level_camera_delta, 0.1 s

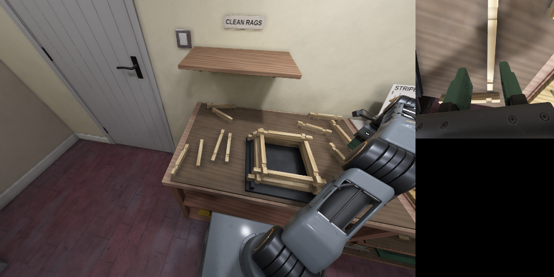R 643 460 375, -1 100 0, 97 1 26, 42. Base. Camera 1398, 0 74 67, 100 0 0

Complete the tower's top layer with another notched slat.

R512542498500515499500
